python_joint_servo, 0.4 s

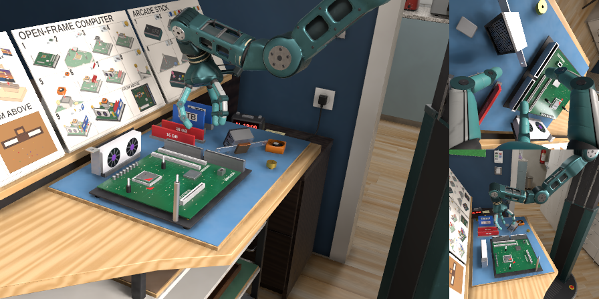R joints 32 35 68 -27 -112 -114, 428 -230 106, -16 39 -91, 39 87 30, 84, tips 0 -52 153, 43 25 153, -43 25 153. Torso joints 776. Base. Camera 478 946 563, -8 -91 -41, -100 5 7
arm.servo_j([0.559, 0.604, 1.186, -0.468, -1.947, -1.996])
arm.gripper.move(0.084)
arm.move_thumb(0.000, -0.052, 0.153)
arm.move_index(0.043, 0.025, 0.153)
arm.move_middle(-0.043, 0.025, 0.153)
torso.move(0.776)
base.move(0.000, 0.000, 0.000)

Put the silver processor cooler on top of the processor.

arm.servo_j([0.716, 0.734, 0.846, -0.486, -1.947, -2.015])
arm.gripper.move(0.074)
arm.move_thumb(0.000, -0.049, 0.152)
arm.move_index(0.039, 0.023, 0.152)
arm.move_middle(-0.040, 0.023, 0.152)
